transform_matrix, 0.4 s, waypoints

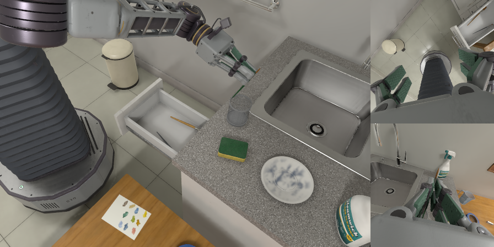R 693 -619 1006, 37 -87 -32, -92 -39 0, 4. L 501 -84 1150, 0 0 -100, 0 -100 0, 112. Camera 303 -1010 1500, 27 53 -81, 88 -47 -1
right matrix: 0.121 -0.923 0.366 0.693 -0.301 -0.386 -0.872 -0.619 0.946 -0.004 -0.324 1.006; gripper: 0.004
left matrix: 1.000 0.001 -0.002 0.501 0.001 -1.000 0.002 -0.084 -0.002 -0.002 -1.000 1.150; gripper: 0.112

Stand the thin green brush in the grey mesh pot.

right matrix: 0.121 -0.919 0.376 0.710 -0.295 -0.395 -0.870 -0.633 0.948 -0.006 -0.319 1.006; gripper: 0.000
left matrix: 1.000 0.001 -0.001 0.501 0.001 -1.000 0.001 -0.083 -0.001 -0.001 -1.000 1.150
